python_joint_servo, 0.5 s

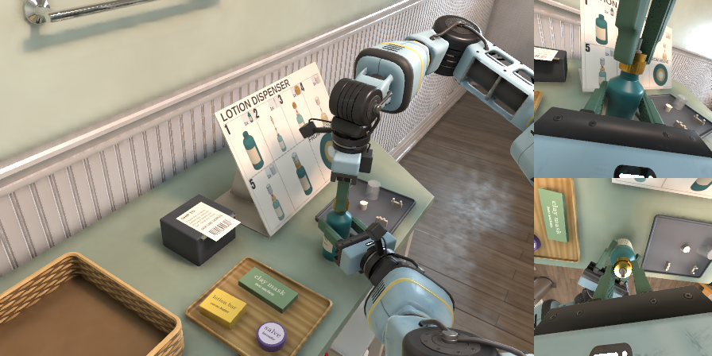R joints -36 128 64 111 -75 81 63, 467 -265 147, 0 0 -100, -15 -99 0, 30. L joints 106 -10 -119 86 -33 -52 -54, 473 -274 83, 57 -82 0, -82 -57 1, 50. Torso joints 415. Base. Camera 546 466 664, 8 -83 -55, -99 -11 2
right.servo_j([-0.625, 2.240, 1.118, 1.943, -1.307, 1.422, 1.101])
right.gripper.move(0.030)
left.servo_j([1.844, -0.173, -2.072, 1.504, -0.583, -0.904, -0.938])
left.gripper.move(0.050)
torso.move(0.415)
base.move(0.000, 0.000, 0.000)

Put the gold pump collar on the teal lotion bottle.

right.servo_j([-0.572, 2.259, 1.040, 1.942, -1.283, 1.376, 2.112])
right.gripper.move(0.000)
left.servo_j([1.844, -0.174, -2.073, 1.504, -0.587, -0.906, -0.939])
left.gripper.move(0.041)
